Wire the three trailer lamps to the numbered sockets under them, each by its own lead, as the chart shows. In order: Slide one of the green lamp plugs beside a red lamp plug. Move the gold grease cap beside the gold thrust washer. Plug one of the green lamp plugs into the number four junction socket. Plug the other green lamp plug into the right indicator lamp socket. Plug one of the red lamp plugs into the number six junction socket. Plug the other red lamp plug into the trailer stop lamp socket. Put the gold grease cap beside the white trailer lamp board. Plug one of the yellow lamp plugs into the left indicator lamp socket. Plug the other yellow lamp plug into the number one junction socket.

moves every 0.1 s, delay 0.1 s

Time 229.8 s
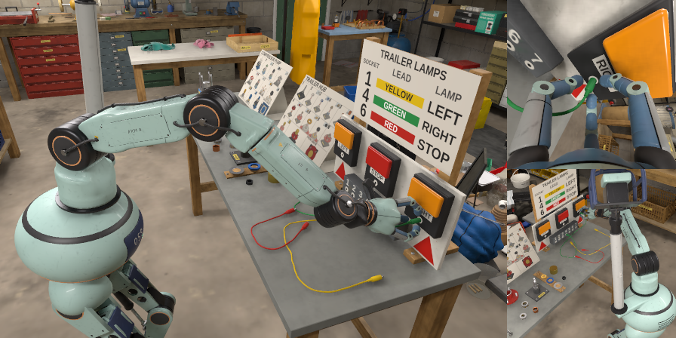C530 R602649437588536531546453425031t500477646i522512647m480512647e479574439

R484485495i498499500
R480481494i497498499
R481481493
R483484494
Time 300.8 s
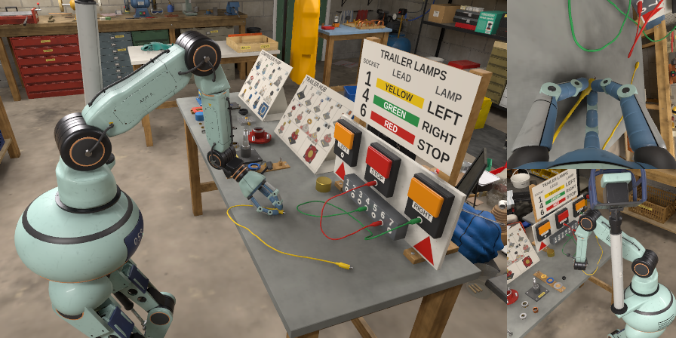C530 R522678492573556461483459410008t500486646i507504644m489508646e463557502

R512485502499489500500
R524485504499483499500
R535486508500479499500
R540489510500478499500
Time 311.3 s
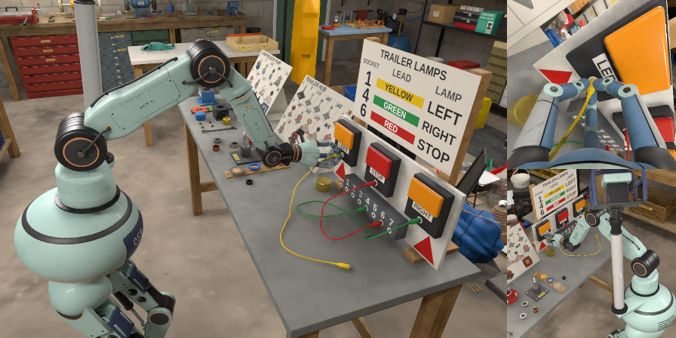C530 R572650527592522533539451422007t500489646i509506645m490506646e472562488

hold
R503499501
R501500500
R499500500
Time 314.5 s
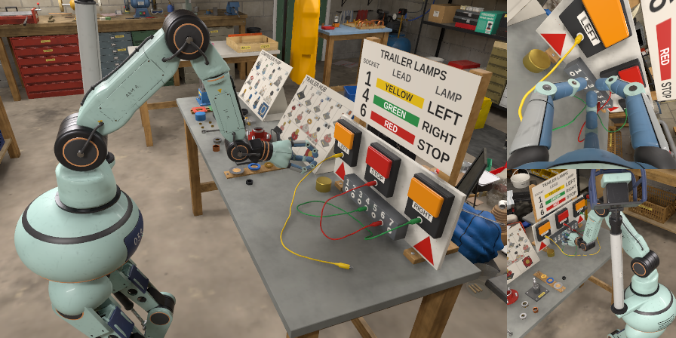C530 R548644500594531516530453417014t500483644i512507643m488507643e461542478

R497520442499511507500t500501500i499499500m501499500
R500522444499511506500t500496502i505503503m494504503
R503522444500511506500m496502502
R505523445500511507500
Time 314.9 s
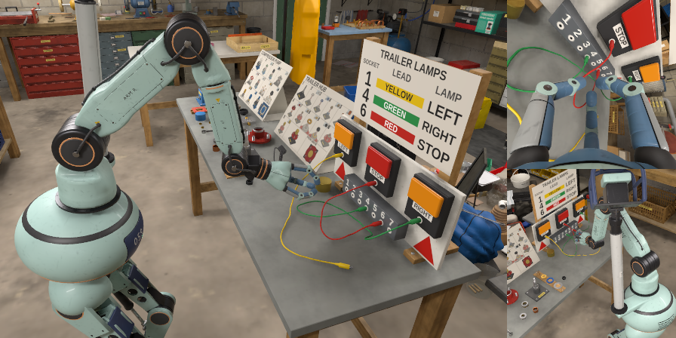C530 R547654474592540501521454413018t500482646i514508645m486508645e465545468

R506524445500512507500
R508525447501512506500i501501500
R511526449501511506500
R512525455501510506500
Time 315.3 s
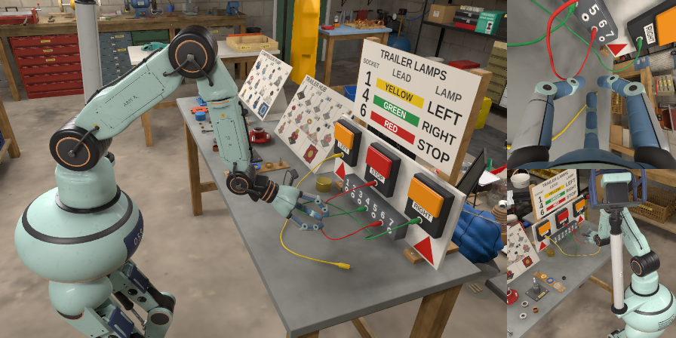C530 R550665450586549486510457410023t500480647i517510646m483510647e470551458

R511522465501509506500
R510518477501507504500
R508513487500505503500
R504507495500503502500
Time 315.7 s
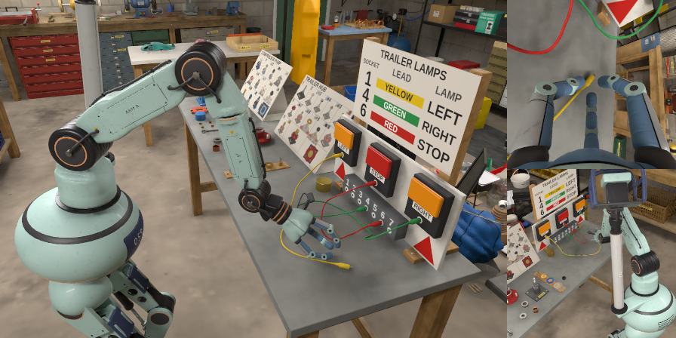C530 R554674436580555477502459409024t500480647i517510646m483510647e474558454

hold
R500500500
hold
hold
R502501499
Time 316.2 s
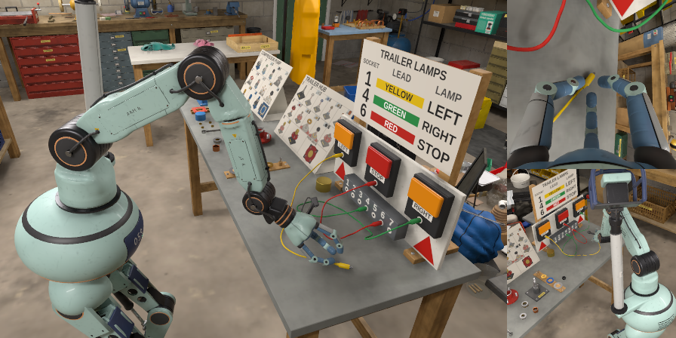C530 R555675435579556475501459409024t500480647i517510646m483510647e474558454

R504502498500501500500
R504502497
R505501498500501500500
R505501498
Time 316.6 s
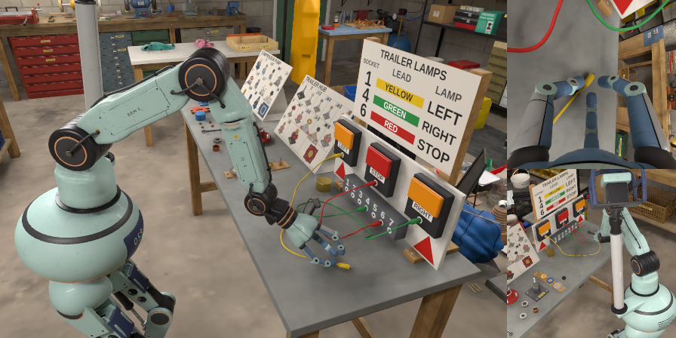C530 R557676434579556475500459409024t500480647i517510646m483510647e475559454

R505501498500501500500
R505501497
R504502497
R504503497
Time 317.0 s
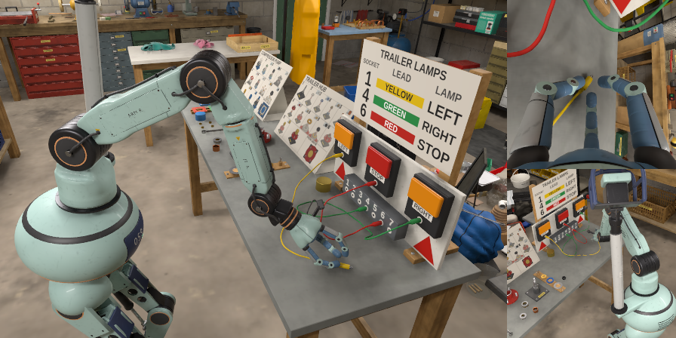C530 R559676433579556474499459409024t500480647i517510646m483510647e476560454

R504503498
R504503498
R503504498
R502505498
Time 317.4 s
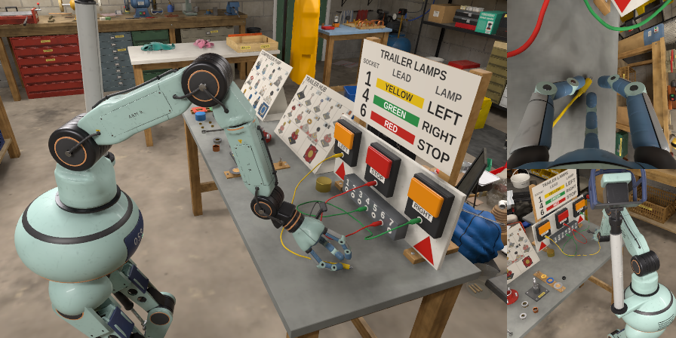C530 R561678432579556474499459409024t500480647i517510646m483510647e476562453

R501505499
R501505500
R500506501
R500500500
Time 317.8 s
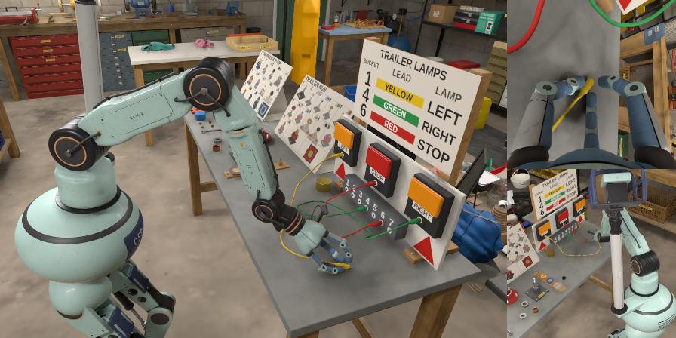C530 R561680432579556474499459409023t500481646i517510646m483510647e477564453

hold
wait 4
Rt500500501m501499500
R500501500t500504500i496498500m504497500
R500502500t500505500
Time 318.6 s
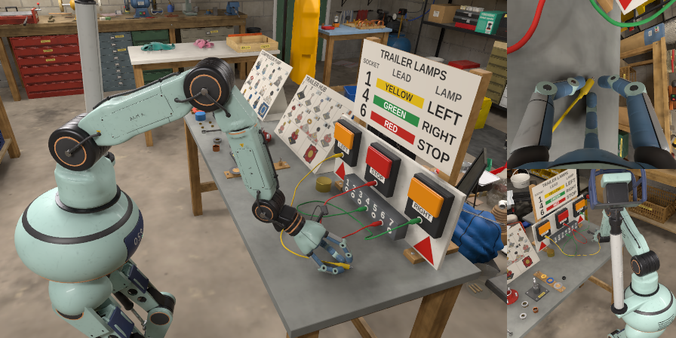C530 R561680432579556474499459409023t500481647i517510646m483510647e477564453

R501502500t500505500i496498500m505497500
Rt500505500i496497500m505497500
R501501499t500499500i496497500m500499500
R502502499t500501499i499499499m503498498
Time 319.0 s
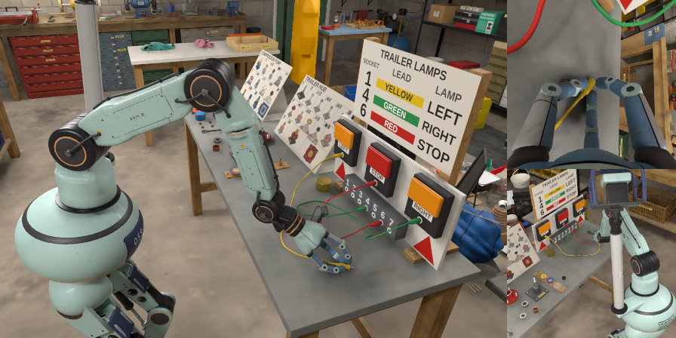C530 R561680432579556474499459409013t500486647i512507647m488508648e477564453

Rt500504497i496498497m507495495
Rt500505498m506495496
R501501499m505495497
hold
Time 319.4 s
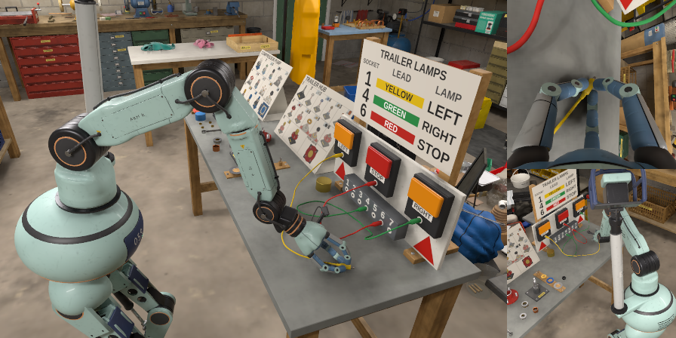C530 R562681431579556474499459409009t500487646i509505644m490509646e478565453

hold
hold
R500499500
R500498500m503493498
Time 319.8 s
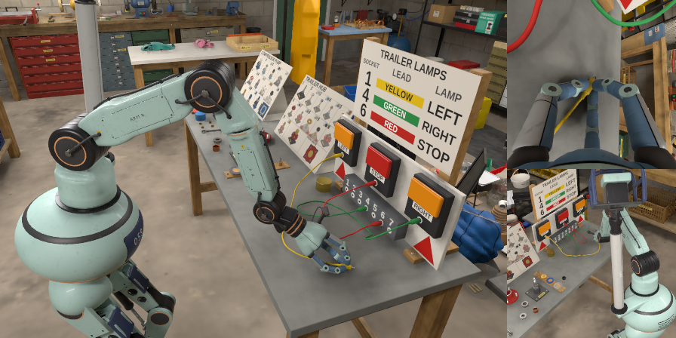C530 R562680431579556474499459409009t500487646i508505644m489509646e478565453

R501496500
R500493501t500503499i501501501m502494499
R495489503500499500500m502495498
R489486505500497500500
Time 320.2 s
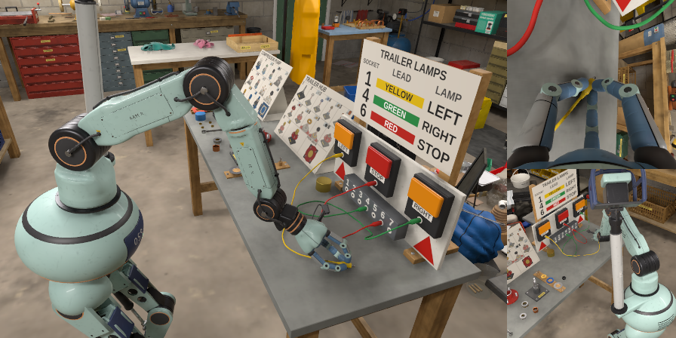C530 R561677432579556474500459409010t500486647i509505644m489508647e476562453

R483484511500494499500
R478483518500491499500
R475485525500488500500
R474487530499485500500
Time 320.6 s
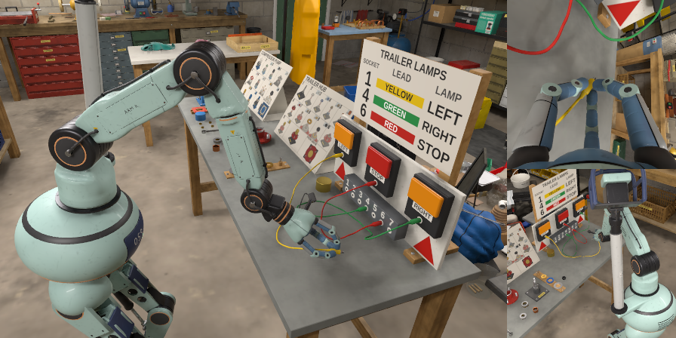C530 R552670440582555485511459410010t500486647i509506645m489508646e471553454

R476489534500483499500
R478491537500483499500
R482494539500483499500t500504498i500499500m503494498
R485495541500482499500t500505498i499499500
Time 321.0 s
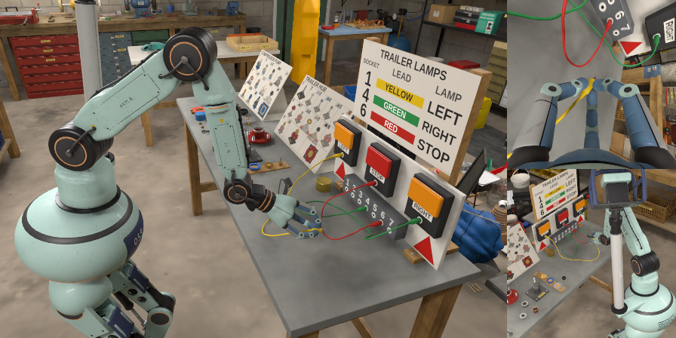C530 R542666456584554505532458415010t500486647i509506645m489507646e467547456

R490496543500483499500
R494497544501485499500i499499499
R500500545501487500500m504494497
R506501544500490500500
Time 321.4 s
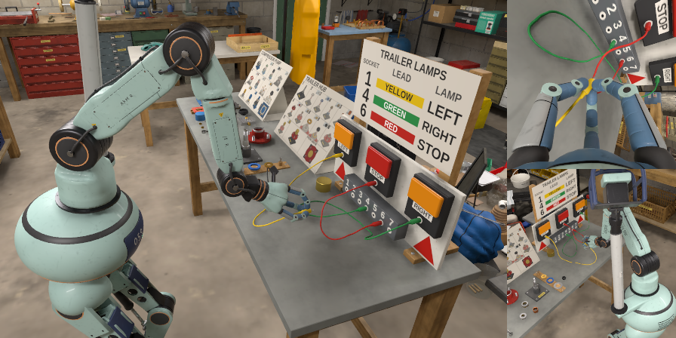C530 R539665476581553524550458424009t500486647i508504644m488507647e467546461

R513502543t500504498i501501500m503495498
R520503540500498499500i502501501m502495498
R527504536
R531505531
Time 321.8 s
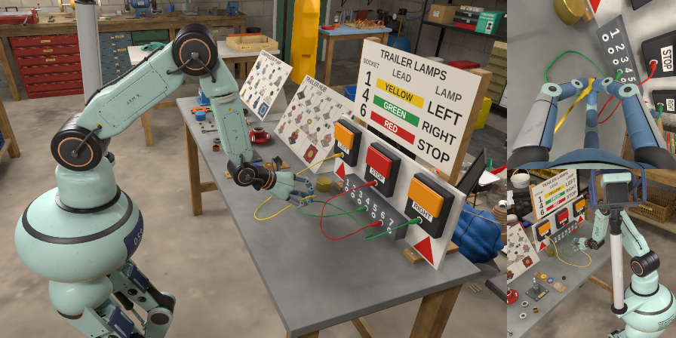C530 R548666493580553527553457427010t500486646i509505644m488507647e469550471

R535506526501500500500
R537507522
R535507518i499500500m504495498
R530505514
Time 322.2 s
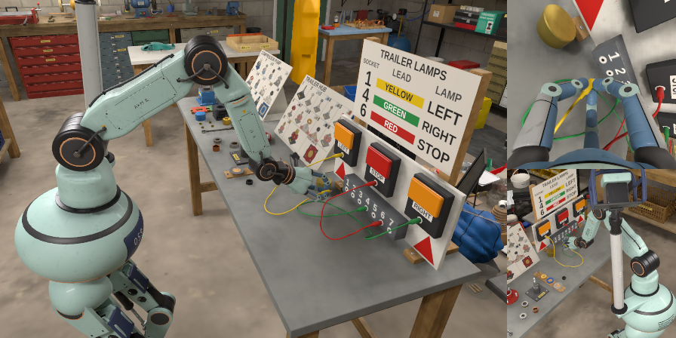C530 R563669504580553528553457427010t500486646i509505645m488507647e473558477

R521503509m505494497
R514502505500500500500
R507502502m503495498
Ri501500500
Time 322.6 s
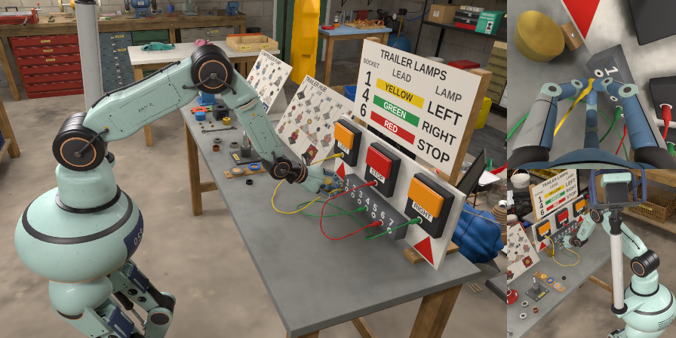C530 R570671507580553528553457427010t500486646i509505645m488507647e475562478

hold
hold
R502498500499501502500
R504497500499501503500
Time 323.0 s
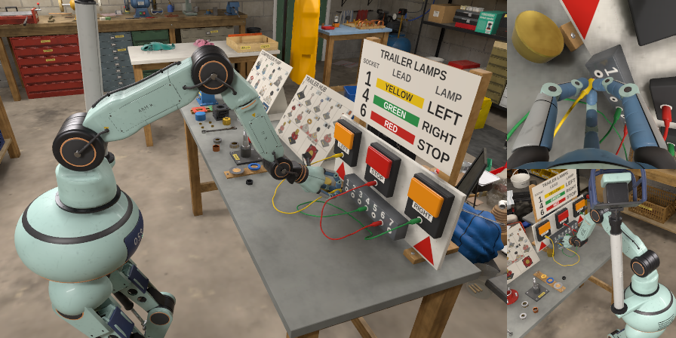C530 R570670506580554527553458427010t500486646i509505645m488507647e475562478

R505498501
R504500501
R504500501
R504500501
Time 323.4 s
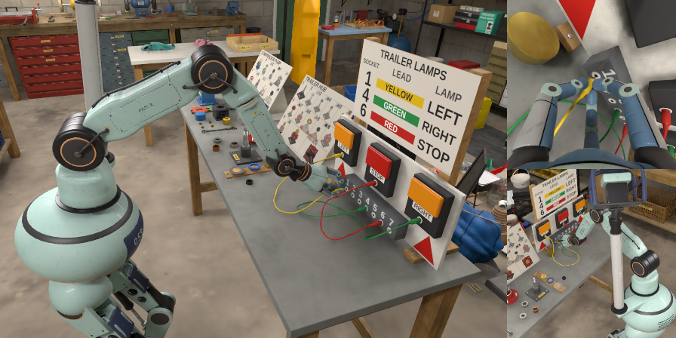C530 R572670507579555527554458427010t500486646i509505645m488507647e475562478

R503500501
R502500501
R502500501
R502500501
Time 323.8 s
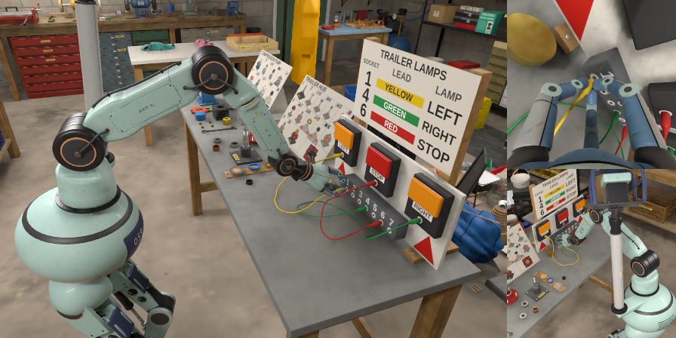C530 R573670507579555527554458427010t500486646i509505645m488507647e475563479

R502500501
R502500501
hold
hold
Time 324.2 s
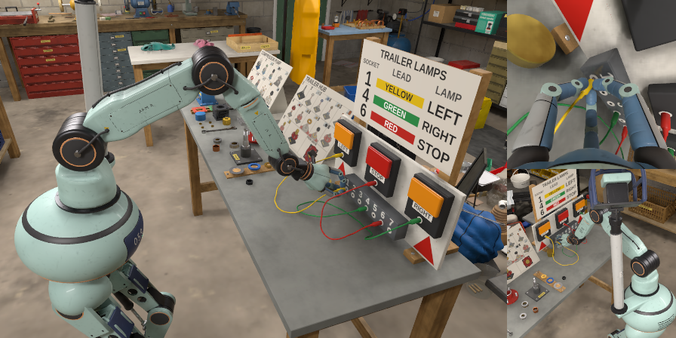C530 R574670507579555527554458427010t500486646i509505645m487507647e475563479

R502500500i499500500m505496498
Rm505496497
hold
R502500501
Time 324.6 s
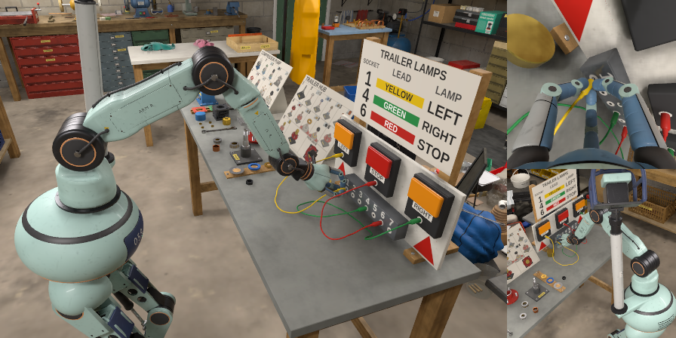C530 R574670507579555527554458427010t500486646i509505645m488507647e476563479

Rm505496497
hold
hold
R500501500t500502499m503498499
R500501500501500498500t500499500m500500501
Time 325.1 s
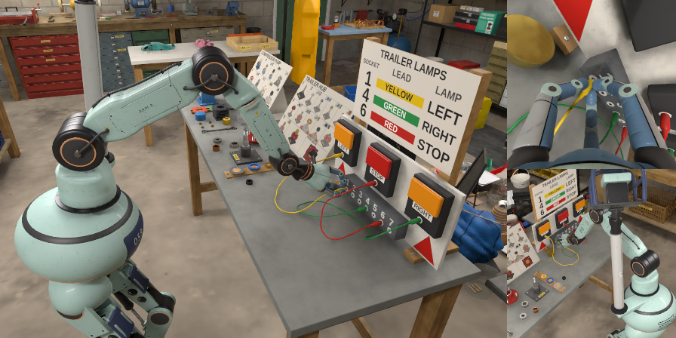C530 R574670507579555527554458427009t500486646i509505645m488507646e476563479

R499502500502500493500t500498500i502501500m498501500
R498503499504500487500t500496500i504502500m496502500
R498505499505500485500
R497506499505500484500i504502501
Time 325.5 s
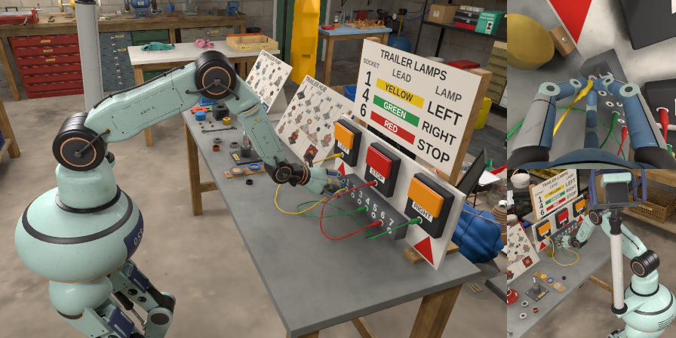C530 R573671507586541529547454425016t500483646i511506644m485509647e478568479

R497507499505499484500t500498500i504502501
R497507499505499485500i504502502
R498504500503500490500
hold
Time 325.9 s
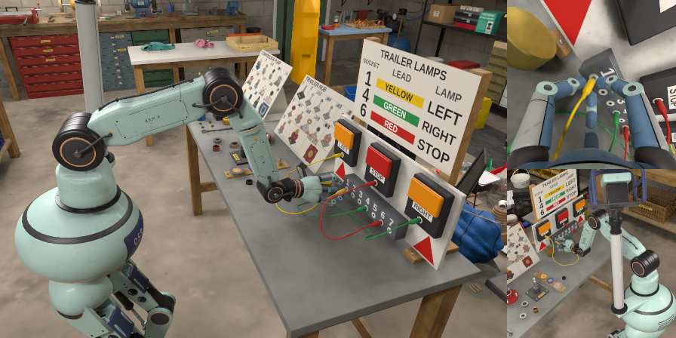C530 R572673507592521532538451422021t500481646i515509646m484509647e481578479

hold
Ri501501500
R500501500t500504500i496498500m505497499
R501504500
R502506500t500504500m505497500
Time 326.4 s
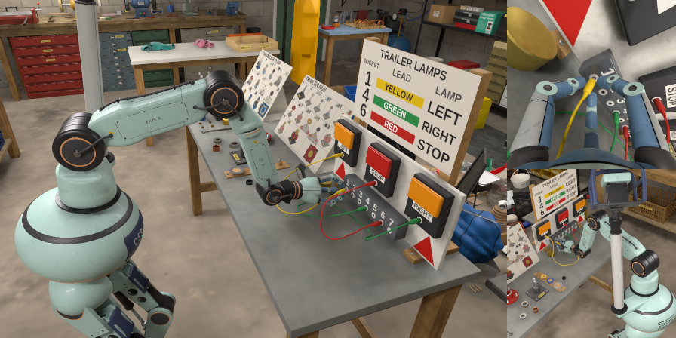C530 R572673507593521532538450422019t500483646i515509647m485509647e482579479

R501505500t500504500i496498500m502499500
Rt500499500i496498500m499500500
Ri496498500
Ri496497500
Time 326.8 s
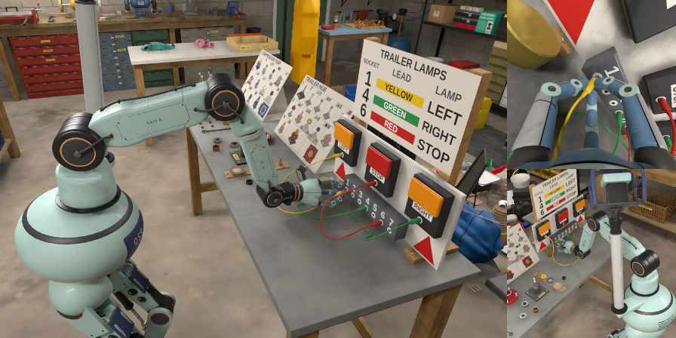C530 R573674507593521532538450422013t500484647i510506647m487508647e482580479

R500498500i496497500
R500495500i495497500
R500495500t500504498i495497497m505497497
R500497501t500514494i485491489m517490490
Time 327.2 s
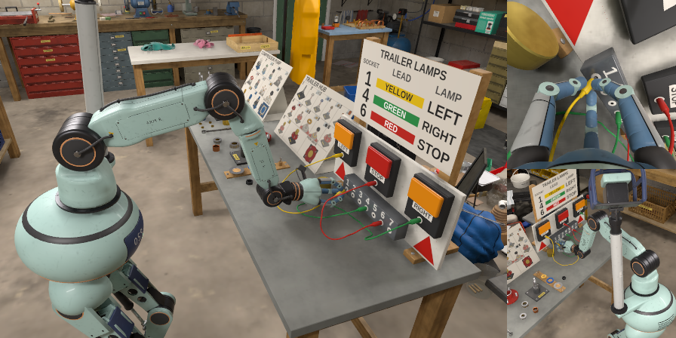C530 R573673507593521532538450422011t500483647i506503647m486508647e482579479

Rt500504500i498499500m504498500
Rt500503499i495497498m504497498
Rt500509495i486493491m514492491
Rt500517491i479489484m521487485
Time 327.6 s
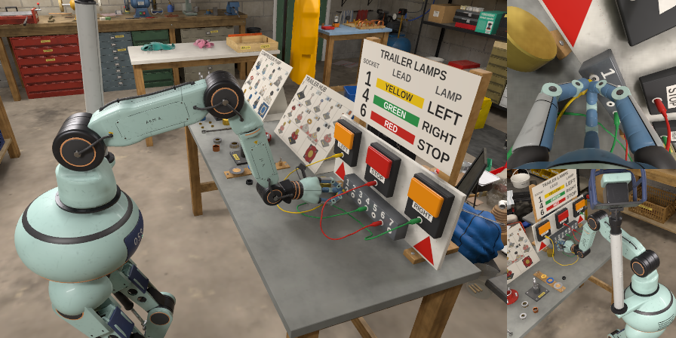C530 R573673508593521532538450422002t500487646i502500645m490506646e481579479

Rt500502501i502502502m498501501
Rm497502502
Rt500493501i514509502m493504501
R500499500t500491500i516509501m493504501
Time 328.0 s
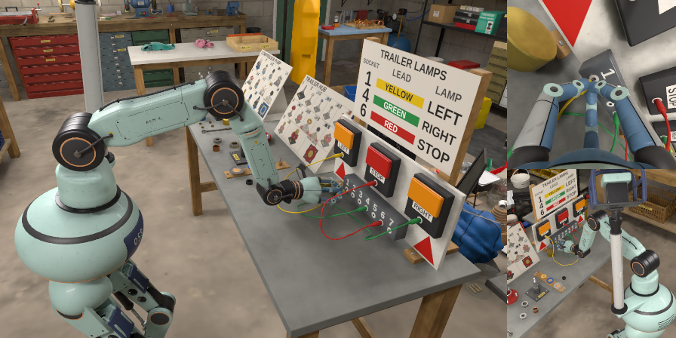C530 R573673508593521532538450422003t500488647i502502646m489507646e481579479

Rt500492500
hold
R500500501
hold
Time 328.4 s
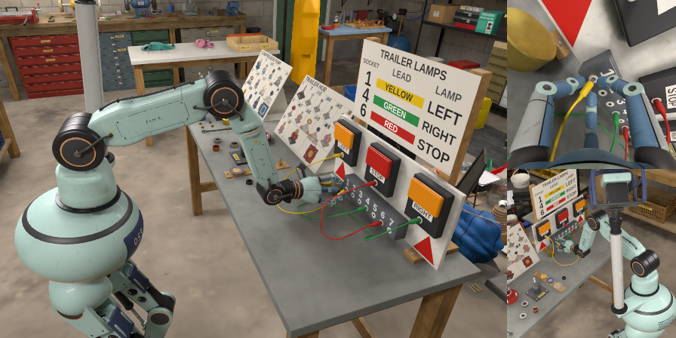C530 R573672508593521532538450422024t500480647i517510647m483510647e481578479

hold
hold
R501503500
R501505499
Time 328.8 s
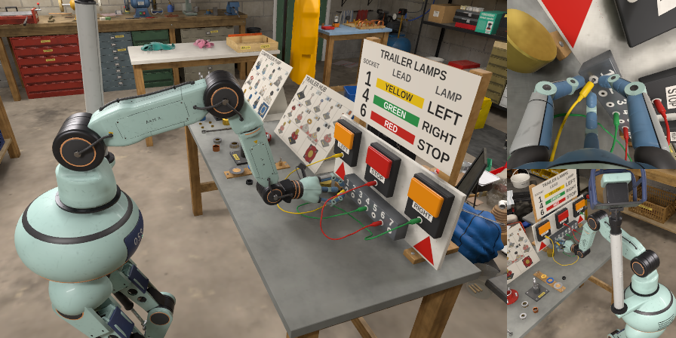C530 R573673508593521532538450422025t500480647i518510647m482510647e482579479

R501505499
R501505500
hold
hold
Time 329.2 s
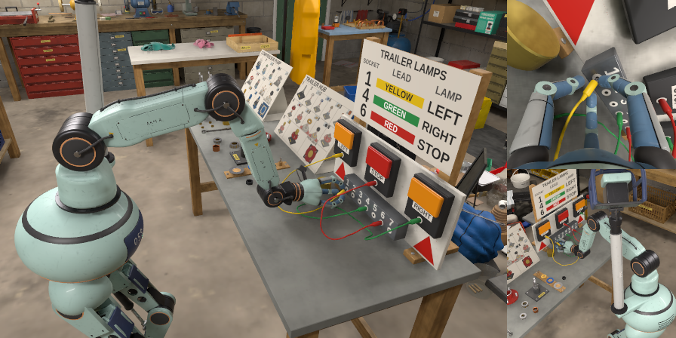C530 R573675508593521532538451422025t500480647i518510647m482510647e482581479

hold
hold
R501500499t500505500i496498500m505497500
hold
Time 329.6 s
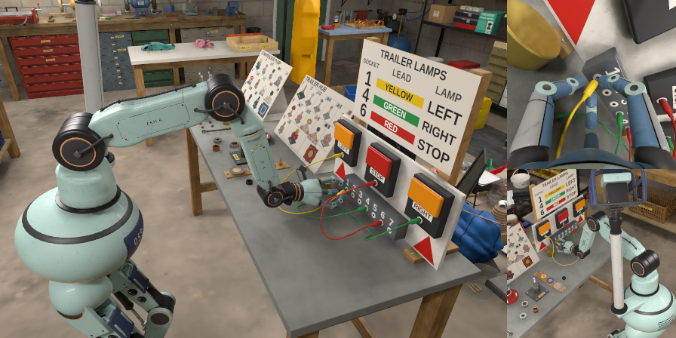C530 R573675508593521532538450422024t500480647i517510647m483510647e482581479

Rt500505500i496497500
R500499500t500505500i495497500m505497500
Rt500505500
Rt500502499i497499499m504498498
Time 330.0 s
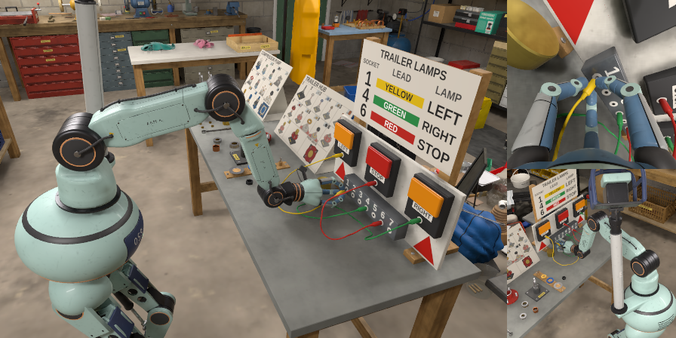C530 R573675507593521532538451422013t500486647i512507647m487508648e482581479

Rt500503498i497498497m506496496
hold
Rt500503498i498499498m504496497
hold
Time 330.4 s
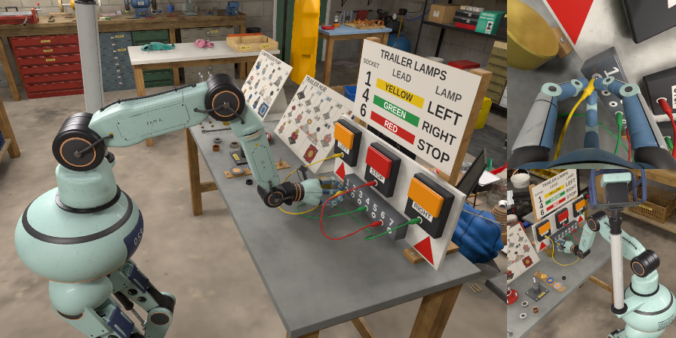C530 R574674507593521532538450422011t500486647i511506645m489507646e482581479

hold
hold
R500499500501500499500i500501500m503497498
R500498500501500498500
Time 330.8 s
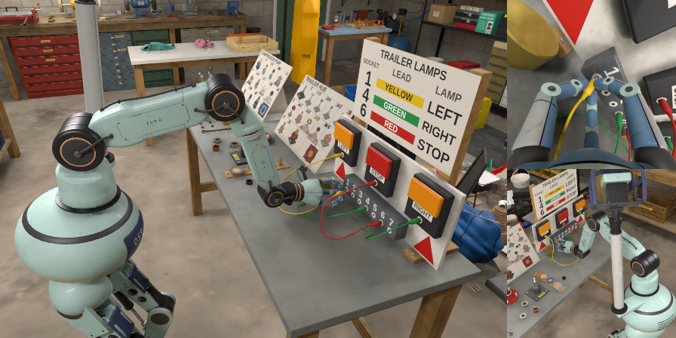C530 R573674507593520532537451421011t500486646i511506645m489507646e482581479

R501497500501500497500m503496498
R501497500501500497500i498499500
R502497500501500497500
R502497501501499497500
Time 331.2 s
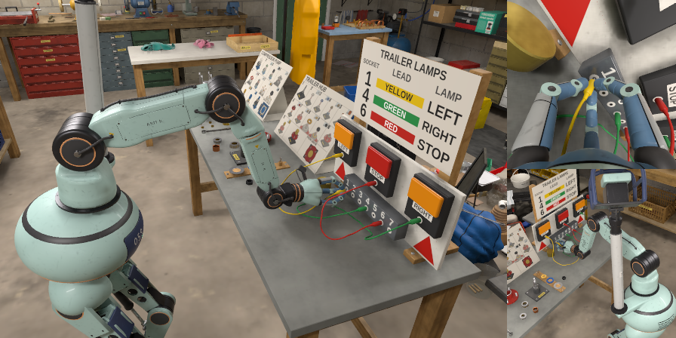C530 R574673507593516532535450421011t500486646i510506645m488507646e482582479

R502498501i499499499
Rt500504499i498499499m504496498
R501500500
Rt500504498i499499499
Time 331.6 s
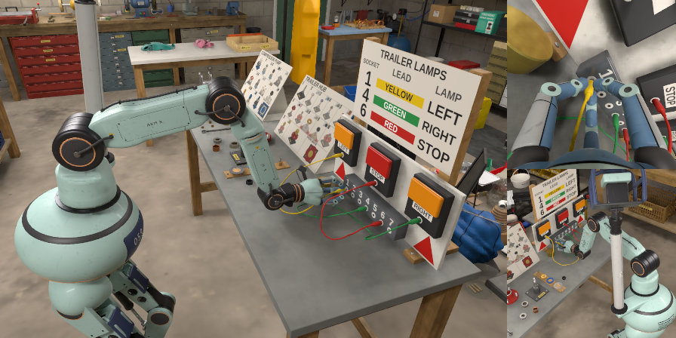C530 R574672507593514533535450421010t500486646i509506645m488507646e483582479

Rt500506497i496497498m507495497
Rt500513493i488492492m516490490
Rt500521488i479487483m525484481
Rt500522486i477486481m527483478
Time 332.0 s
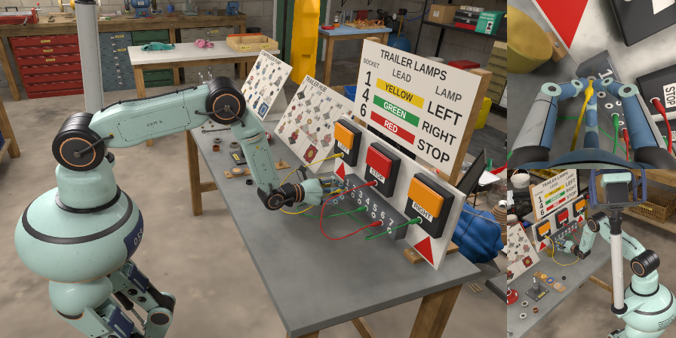C530 R574672507593514533535450421007t500487646i508505644m489506646e483582479

Rt500520488i481488485m524485482
Rt500515492i487492491m518487487
R501499501
R503499501
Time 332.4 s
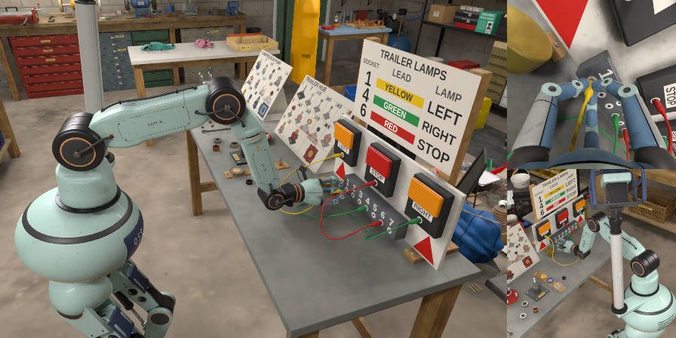C530 R574672508593514533535450421007t500487645i507504643m489506646e483582479

R504500501t500516491i485491490m520486486
R506500502t500519489i483490487m522485483
R507499503t500521487i480488484m525483480
R508499503t500522487i479488484m526482479
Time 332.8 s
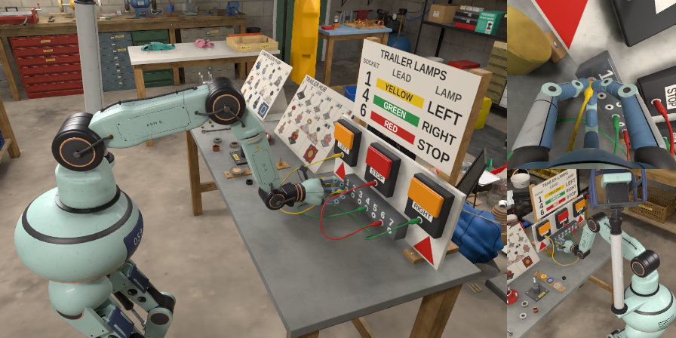C530 R575672508593514533536450421006t500487645i507504643m490506645e483583479

R508499503
R508499503
hold
R503499501
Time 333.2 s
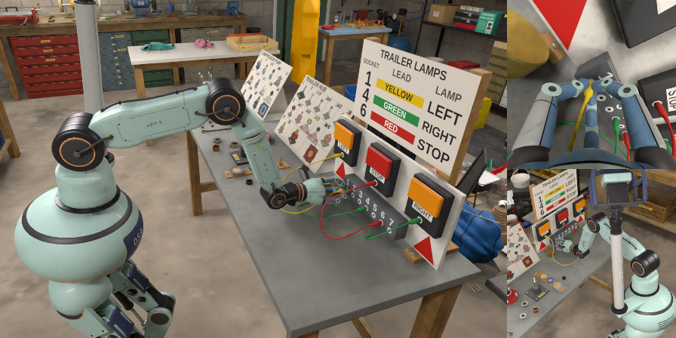C530 R576672508593515533536450421006t500488645i507504643m490506645e483583479

R501500500
R500500500
R499500500
R499500499
Rt500517490i486491490m519485485
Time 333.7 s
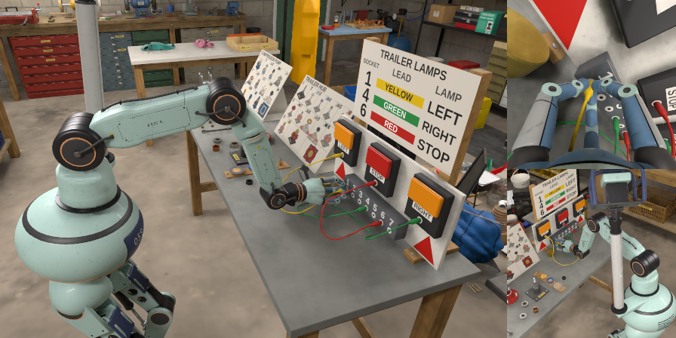C530 R576672508593514533535450421007t500487645i507504644m489506646e483583479

R499500500t500515491i488492491m517485487
Rt500518490i485490489m520484485
Rt500512494i490494494m514489491
Rt500504498i496498498m505496497
R500500500t500499500i501501500m499500500
R499500500t500497500i502501500m497501500
R497500499t500495500i504502500m496502500
R492499497t500492500i509505501m493504500
R487496495i509505502m493504500
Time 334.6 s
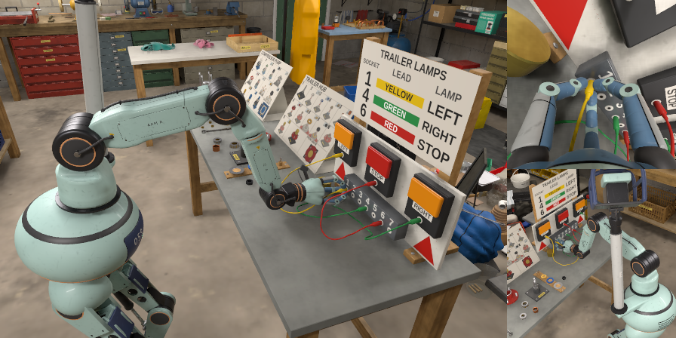C530 R575672508593514533535450421015t500483646i510506644m486508646e482582479

R482489494499501502500m495503500
R478481492498501505500i504502502
R472473491497500509500t500500501
R468466489496499512500
